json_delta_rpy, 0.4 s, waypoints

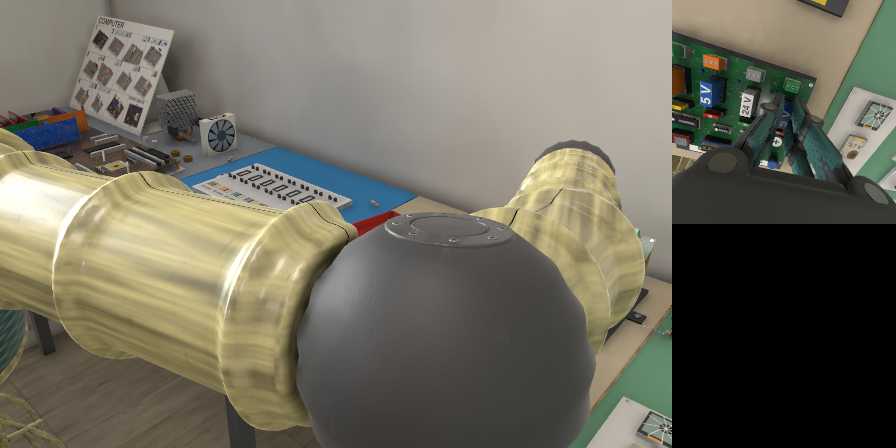R 599 -598 63, 0 0 -100, 2 -100 0, 12. Base. Camera -19 -840 556, 64 62 -46, 70 -72 0

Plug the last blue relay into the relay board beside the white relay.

{"arm": {"position": {"x": -0.8, "y": 0.8, "z": -6.2}, "rotation": {"roll": -0.2, "pitch": 0.2, "yaw": 0.7}, "grip": 0.06}, "base": {"forward": -0.1, "left": 0.0, "turn_left": 0.0}}
